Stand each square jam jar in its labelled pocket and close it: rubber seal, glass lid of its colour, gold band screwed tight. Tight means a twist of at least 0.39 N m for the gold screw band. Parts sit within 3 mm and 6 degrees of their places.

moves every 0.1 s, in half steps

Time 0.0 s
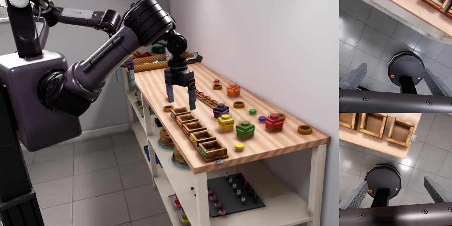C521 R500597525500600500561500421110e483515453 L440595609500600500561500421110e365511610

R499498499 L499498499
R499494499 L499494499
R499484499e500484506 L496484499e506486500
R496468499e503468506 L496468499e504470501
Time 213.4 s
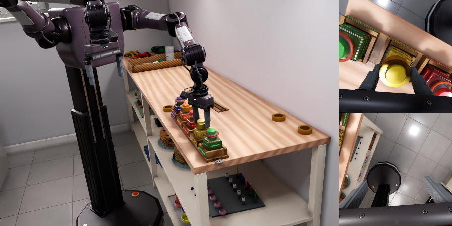C521 R437568530500600500430500429110e363486537 L520634562500600500449500586056e503538630

L499500504500604500500
L499500504500604500500
L499500504500604500500e489474486
L497500506500604500500
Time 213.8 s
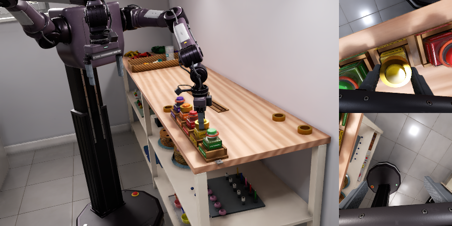C521 R437568530500600500430500429110e363486537 L520634562500600500525500597056e502532628

L497500506500604500500e493490490
L497500506500604500500e494502494
L499500504500604500500e494508492
L499500504500604500500
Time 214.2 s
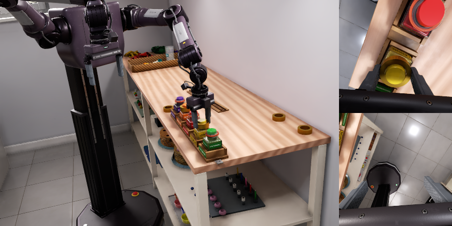C521 R437568530500600500430500429110e363486537 L519634562500600500587500550056e502530628

L499500504500604500500e491506494
L499500504500604500500e496510493
L499500504500604500500e496510493
L497500506500604500500e496510496
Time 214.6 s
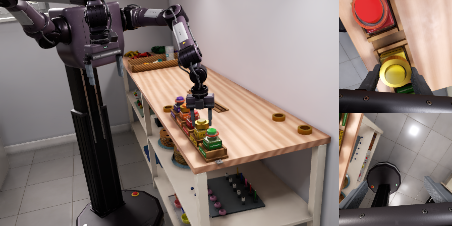C521 R437568530500600500430500429110e363486537 L519634562500600500596500473056e502530628

L499500507500604500500e496506496
L500500506500604500500
L499500504500604500500e489494489
L499500504500604500500
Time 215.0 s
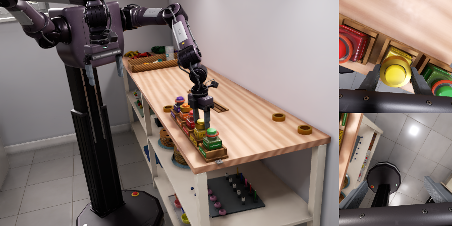C521 R437568530500600500430500429110e363486537 L519634562500600500549500413056e502529628

L499500504500606500500
L499500504500604500500
L496500504500578500500
L496500504500536500500
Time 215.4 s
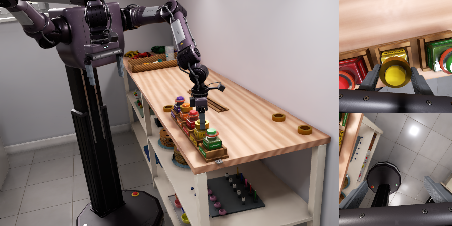C521 R437568530500600500430500429110e363486537 L520634562500600500495500400057e500524626

hold
L497500506
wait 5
L497500506500506500514
hold
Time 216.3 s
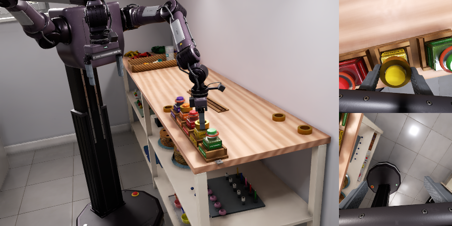C521 R437568530500600500430500429110e363486537 L520634562500600500494500400056e500524626

hold
hold
hold
hold
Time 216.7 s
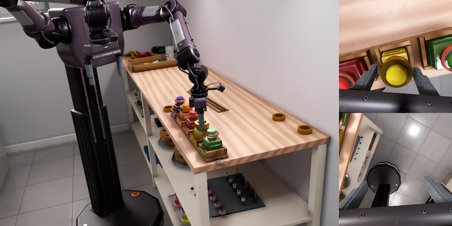C521 R437568530500600500430500429110e363486537 L519634562500600500492500400070e500524626

L500490503500502500500
L500472503
L500458503
L499450504
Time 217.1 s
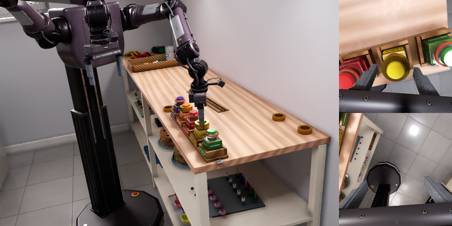C521 R437568530500600500430500429110e363486537 L519628562500600500491500400070e500520627

L499458504
L500478503
L500494503
hold
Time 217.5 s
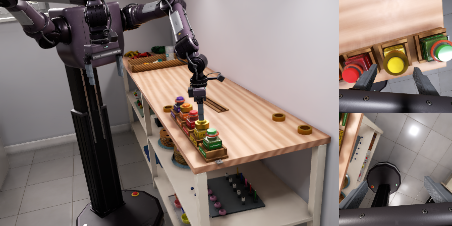C521 R437568530500600500430500429110e363486537 L519624562500600500491500400070e500517628

hold
hold
hold
B504498498
L499498504 B511495494
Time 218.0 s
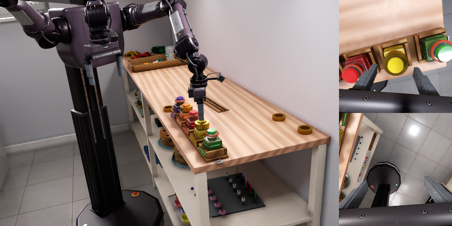C521 R437568530500600500429500429110e363486537 L519624562500600500491500400070e500517627

B520490490
B528486486
B534483482
B538481480
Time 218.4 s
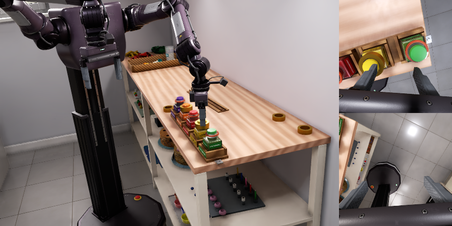C521 R437568516500600500427500432110e363486526 L520624545500600500487500401070e503517610

B539480480
B538480480
B535482481
B529485484
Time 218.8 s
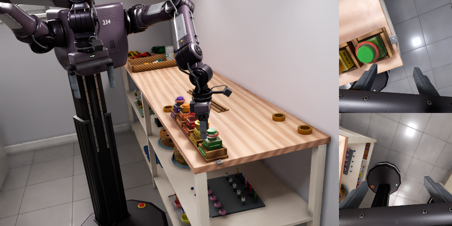C521 R433568495500600500423500437110e360486510 L518624518500600501481501402070e506517586

B522489488
B514493493
B507497497
B505499497
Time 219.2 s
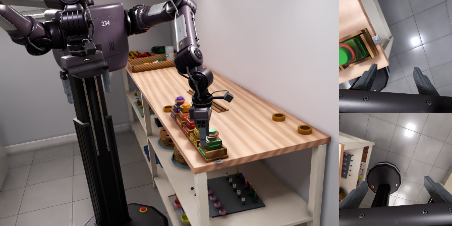C521 R432568486500600500421500439110e359486503 L518624507500600501479501402070e508516576

B511497494
B521493489
B530490485
B536487482
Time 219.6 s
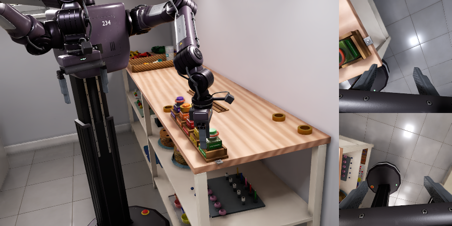C521 R431568480500600500419499441110e360486497 L517623498500600500476500403070e508517564

B539486481
B540486480
B539487480
B535488482
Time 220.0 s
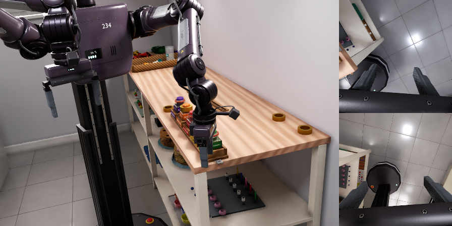C521 R429569458500600500416500446110e358486482 L516624471500600501470501405070e511517540

B530489485
B524491487
B516494491
B508498496
